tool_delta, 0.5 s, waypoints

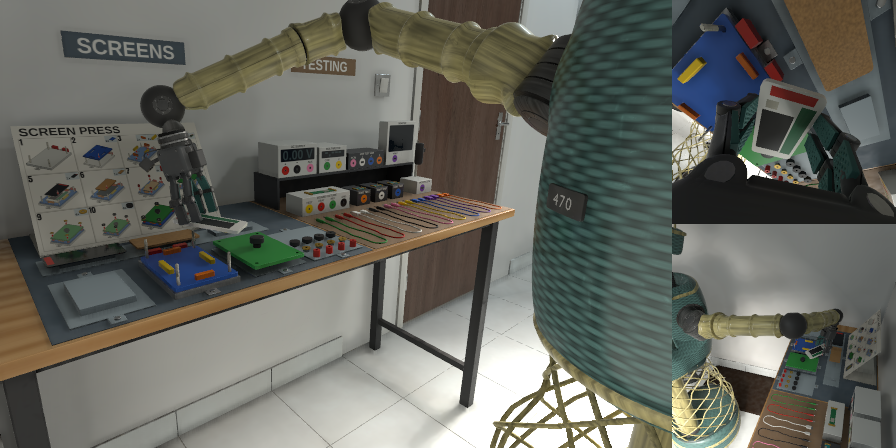R -300 258 922, 26 96 -4, 14 0 99, 71. Base. Camera 349, 1 29 96, 100 -3 0

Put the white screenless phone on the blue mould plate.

R497423507521491561489 B500500500
